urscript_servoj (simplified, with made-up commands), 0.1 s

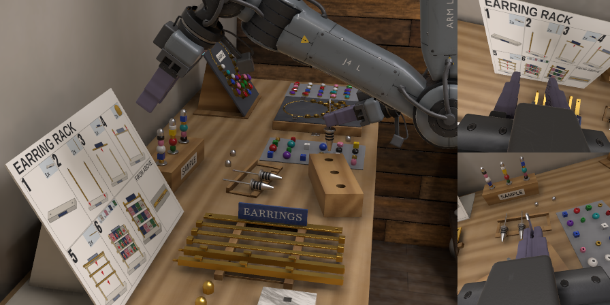R joints -54 6 -6 109 9 12 4, 251 -244 155, 92 0 -39, 0 -100 0, 3. L joints -14 1 4 134 13 -85 -8, 430 301 340, 56 8 -82, 14 -99 1, 40. Torso joints 713. Base. Camera -36 1244 655, 31 -88 -36, -94 -34 1
right: servoj([-0.9403, 0.1093, -0.1115, 1.9012, 0.1563, 0.2053, 0.0744])
right: rq_move(247)
left: servoj([-0.2468, 0.0119, 0.0643, 2.3375, 0.2336, -1.4847, -0.1473])
left: rq_move(147)
set_torso([0.713])
set_base([0.000, 0.000, 0.0000])

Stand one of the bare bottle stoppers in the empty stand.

right: servoj([-0.8968, 0.0991, -0.1141, 1.7806, 0.1595, 0.3333, 0.0831])
right: rq_move(255)
